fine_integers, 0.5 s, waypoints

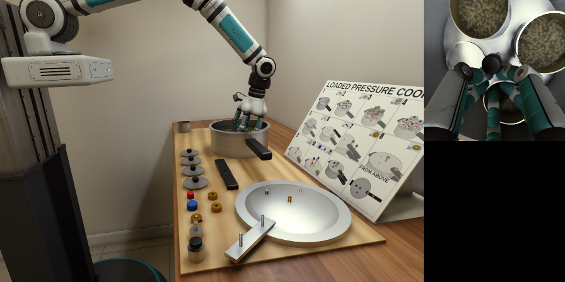R 647 16 74, -22 10 -97, 87 -43 -24, 15, tips 0 -16 146, 16 -4 147, 10 11 146, -11 12 146, -15 -5 147. Base. Camera 375 -828 328, 16 94 -30, 98 -18 -4
64661,1621,7435,-24917,-15411,1948,1546,0,-1618,14568,1612,-414,14679,958,1147,14617,-1069,1199,14624,-1521,-488,14664,0,0,0

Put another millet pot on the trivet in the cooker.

64770,1554,9909,-25022,-15482,1764,1812,0,-1703,14569,1657,-482,14677,1117,1390,14632,-1133,1341,14647,-1587,-464,14646,-1,4,0
